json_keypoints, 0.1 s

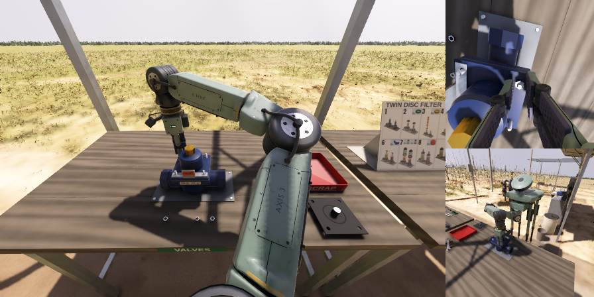R 689 151 138, -3 -3 -100, 98 20 -3, 18. Base. Camera 243 -1 465, 82 -1 -58, -1 -100 0
{"arm": {"points": [692.0, 154.9, 257.4, 669.8, 146.8, 138.2, 707.4, 154.6, 136.9]}, "base": [0.0, 0.0, 0.000]}

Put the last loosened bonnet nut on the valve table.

{"arm": {"points": [692.4, 154.6, 252.6, 669.9, 147.2, 133.4, 707.7, 154.0, 132.0]}, "base": [-0.1, 0.1, 0.000]}
